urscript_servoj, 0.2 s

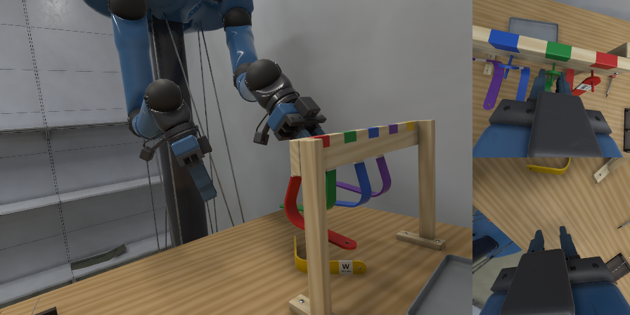R joints 12 -2 106 15 -91 -68, 475 -241 936, 27 21 -94, 83 -55 11, 34. L joints -36 40 48 -27 -54 43, 695 -131 998, 66 -3 -75, -4 -100 1, 25. Torso joints 804. Base. Camera 978 -547 1078, -78 61 -12, 62 78 -9
servoj([0.2139, -0.0345, 1.8491, 0.2700, -1.5816, -1.1808]) # right
rq_move(163) # right
servoj([-0.6285, 0.6946, 0.8413, -0.4643, -0.9490, 0.7494]) # left
rq_move(188) # left
set_torso([0.804])
set_base([0.000, 0.000, 0.0000])

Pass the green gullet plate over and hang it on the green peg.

servoj([-0.6281, 0.6941, 0.8442, -0.4628, -0.9513, 0.7480]) # left
rq_move(126) # left
set_base([0.000, 0.000, 0.0001])
